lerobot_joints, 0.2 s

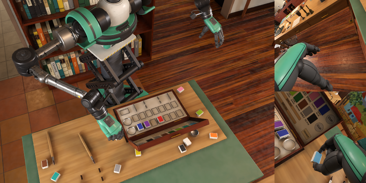R joints 61 94 -60 113 77 -48 21, 478 -414 95, 0 -1 -100, 100 6 0, 17, tips 15 22 124, 15 66 125, 7 44 64, -10 41 57, -21 41 52. L joints 94 94 -82 128 70 -63 39, 448 342 149, 1 0 -100, -100 -1 -1, 96, tips 15 12 123, 21 -106 124, 4 -106 125, -13 -107 122, -28 -104 102. Torso joints 241. Base. Camera 903 -722 1075, -42 44 -79, 72 69 0
{"right_j1.pos": 61.3, "right_j2.pos": 94.3, "right_j3.pos": -60.2, "right_j4.pos": 112.9, "right_j5.pos": 77.2, "right_j6.pos": -48.3, "right_j7.pos": 20.9, "right_grip.pos": 18, "right_thumb_x.pos": 15.0, "right_thumb_y.pos": 22.3, "right_thumb_z.pos": 124.5, "right_index_x.pos": 15.0, "right_index_y.pos": 65.9, "right_index_z.pos": 125.3, "right_middle_x.pos": 6.9, "right_middle_y.pos": 43.5, "right_middle_z.pos": 64.5, "right_ring_x.pos": -9.5, "right_ring_y.pos": 41.3, "right_ring_z.pos": 57.3, "right_little_x.pos": -21.5, "right_little_y.pos": 40.8, "right_little_z.pos": 52.0, "left_j1.pos": 93.6, "left_j2.pos": 94.2, "left_j3.pos": -82.0, "left_j4.pos": 128.2, "left_j5.pos": 70.0, "left_j6.pos": -63.0, "left_j7.pos": 39.2, "left_grip.pos": 100, "left_thumb_x.pos": 15.1, "left_thumb_y.pos": 12.0, "left_thumb_z.pos": 123.1, "left_index_x.pos": 21.1, "left_index_y.pos": -105.7, "left_index_z.pos": 124.2, "left_middle_x.pos": 4.0, "left_middle_y.pos": -106.2, "left_middle_z.pos": 125.3, "left_ring_x.pos": -12.5, "left_ring_y.pos": -106.9, "left_ring_z.pos": 121.6, "left_little_x.pos": -28.1, "left_little_y.pos": -104.4, "left_little_z.pos": 102.2, "t1.pos": 241.4, "forward.pos": 0.0, "left.pos": 0.0, "turn_left.pos": 0.0}

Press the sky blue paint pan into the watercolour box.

{"right_j1.pos": 61.4, "right_j2.pos": 87.5, "right_j3.pos": -58.3, "right_j4.pos": 118.3, "right_j5.pos": 64.9, "right_j6.pos": -56.4, "right_j7.pos": 37.8, "right_grip.pos": 3, "right_thumb_x.pos": 16.0, "right_thumb_y.pos": 37.8, "right_thumb_z.pos": 121.3, "right_index_x.pos": 17.1, "right_index_y.pos": 51.9, "right_index_z.pos": 121.4, "right_middle_x.pos": 6.9, "right_middle_y.pos": 44.5, "right_middle_z.pos": 62.8, "right_ring_x.pos": -9.7, "right_ring_y.pos": 42.1, "right_ring_z.pos": 55.7, "right_little_x.pos": -21.2, "right_little_y.pos": 40.8, "right_little_z.pos": 52.0, "left_j1.pos": 93.6, "left_j2.pos": 94.2, "left_j3.pos": -82.0, "left_j4.pos": 128.2, "left_j5.pos": 70.1, "left_j6.pos": -62.9, "left_j7.pos": 39.2, "left_grip.pos": 100, "left_thumb_x.pos": 15.1, "left_thumb_y.pos": 12.0, "left_thumb_z.pos": 123.1, "left_index_x.pos": 21.1, "left_index_y.pos": -105.7, "left_index_z.pos": 124.2, "left_middle_x.pos": 4.0, "left_middle_y.pos": -106.2, "left_middle_z.pos": 125.3, "left_ring_x.pos": -12.5, "left_ring_y.pos": -106.9, "left_ring_z.pos": 121.6, "left_little_x.pos": -28.1, "left_little_y.pos": -104.4, "left_little_z.pos": 102.2, "t1.pos": 241.4, "forward.pos": 0.0, "left.pos": 0.0, "turn_left.pos": 0.0}
